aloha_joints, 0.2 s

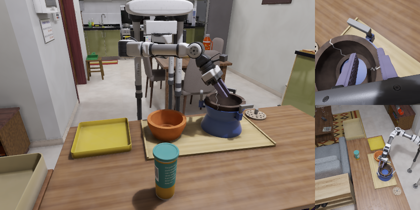R joints 44 99 -85 101 -86 53 8, 830 182 212, 41 51 -76, 79 -62 1, 35. Torso joints 616. Camera 1551 -208 533, -89 12 -44, 14 99 0
[0.762, 1.727, -1.482, 1.768, -1.498, 0.917, 0.138, 0.32, 0.616]

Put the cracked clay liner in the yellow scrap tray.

[0.787, 1.706, -1.475, 1.750, -1.479, 0.916, 0.078, 0.32, 0.616]
